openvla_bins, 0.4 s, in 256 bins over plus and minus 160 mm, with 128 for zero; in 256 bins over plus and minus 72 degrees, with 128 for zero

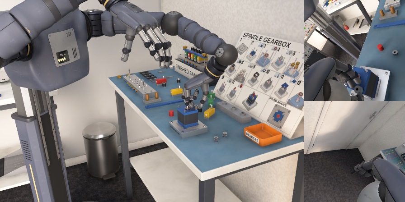R -15 -100 747, 5 92 38, 87 15 -47, 96, tips 15 -12 123, 21 106 124, 4 106 125, -13 107 122, -28 104 102. L 163 12 1167, 4 93 38, 93 10 -35, 17, tips 15 -30 124, 24 -63 125, 6 -63 125, -10 -41 66, -22 -39 60. Base. Camera 575, -5 -92 -38

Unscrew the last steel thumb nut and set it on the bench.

128 128 128 128 128 128 255 128 128 128 128 128 128 128 128 128 128 128 128 128 128 128 128 128 128 128 128 128 40 128 126 128 128 130 128 128 129 128 128 128 128 128 128 128 128 128 128
